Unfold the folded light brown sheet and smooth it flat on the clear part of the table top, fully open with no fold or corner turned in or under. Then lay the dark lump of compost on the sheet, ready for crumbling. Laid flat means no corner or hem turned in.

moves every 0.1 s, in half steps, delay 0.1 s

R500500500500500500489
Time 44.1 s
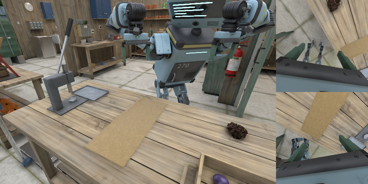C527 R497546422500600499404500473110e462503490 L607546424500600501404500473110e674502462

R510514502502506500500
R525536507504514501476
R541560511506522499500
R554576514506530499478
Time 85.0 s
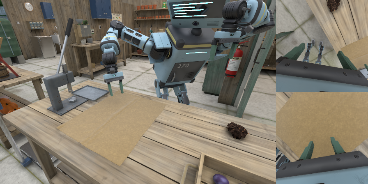C527 R471599426519593468413501451059e459512512 L607546424500600501404500473110e674502462

R595496433
R601498440502500500510
R603498443
R603498443500500500510
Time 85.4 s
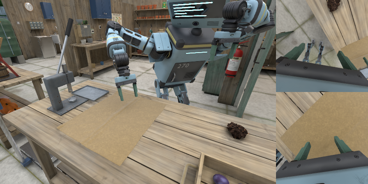C527 R493598412519593469414501450080e457514494 L607546424500600501404500473110e674502462

R605500443502500502500
R602498444502502502511
R591498450
R579498456
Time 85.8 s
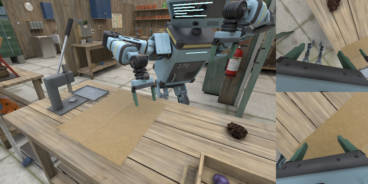C527 R515598400517594470413500450101e455532473 L607546424500600501404500473110e674502462

R579498458500500500509e523650415
R589500460e547646408
R599498458e571614399
R605502461
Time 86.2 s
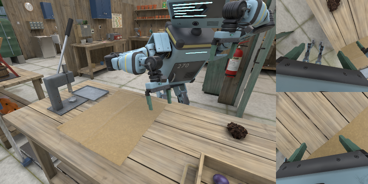C527 R533597391517594471413501450110e464562453 L607546424500600501404500473110e674502462

R612502465
R613504469
R617504470
R616504474
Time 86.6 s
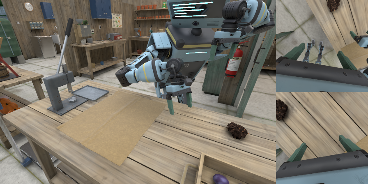C527 R559598383517594471413500450110e487575434 L607546424500600501404500473110e674502462

R616504476
R616504476
R616504474
R616504474
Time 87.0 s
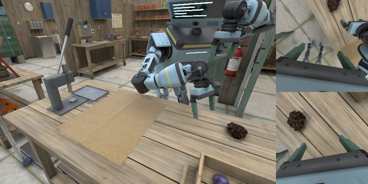C527 R584599377517594471413500450110e511578423 L607546424500600501404500473110e674502462

R614504476
R601504479e590484481
R586502482
R565502483
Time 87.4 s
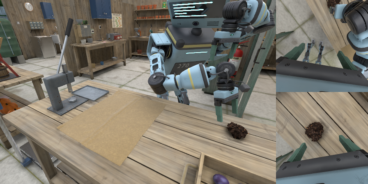C527 R607599373517594471413500450110e532575418 L607546424500600501404500473110e674502462

R545504489
R524502495
hold
hold
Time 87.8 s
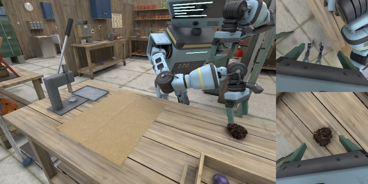C527 R613600371517594471413500450110e538574418 L607546424500600501404500473110e674502462

hold
hold
R501514494
R504530491
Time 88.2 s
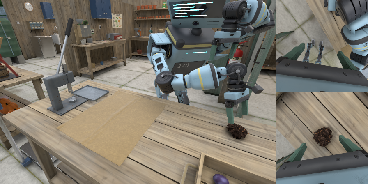C527 R613601371517594471413501450110e538575418 L607546424500600501404500473110e674502462

R506546489
R507554487
R507552487
R504546491
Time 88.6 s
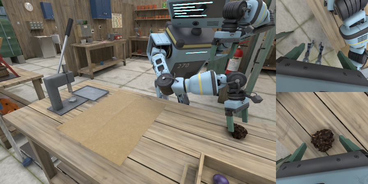C527 R615612368517594471413501450110e540579420 L607546424500600501404500473110e674502462

R503534495
R503524497
hold
hold
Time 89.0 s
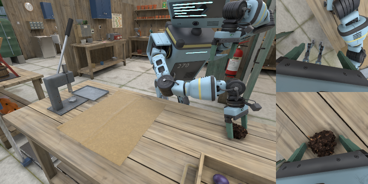C527 R615618367517594471413501450110e540581421 L607546424500600501404500473110e674502462

R500500500500500500495
R500500500
hold
R500500500500500500495
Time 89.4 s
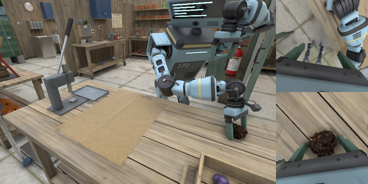C527 R615618367517594471413501450105e540581421 L607546424500600501404500473110e674502462

hold
R500500500500500500495
hold
R500500500500500500495
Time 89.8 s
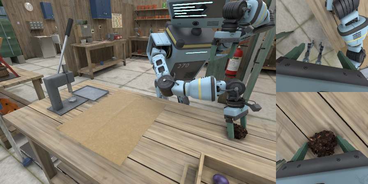C527 R615618367517594471413501450095e540581421 L607546424500600501404500473110e674502462

hold
R500500500500500500495
hold
R500500500500500500495
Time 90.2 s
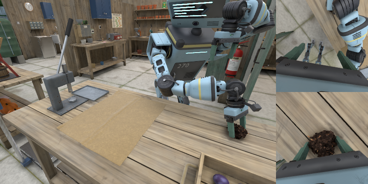C527 R615618367517594471413501450085e540581421 L607546424500600501404500473110e674502462

hold
R500500500500500500495
hold
R500500500500500500495
hold
R500500500500500500505
hold
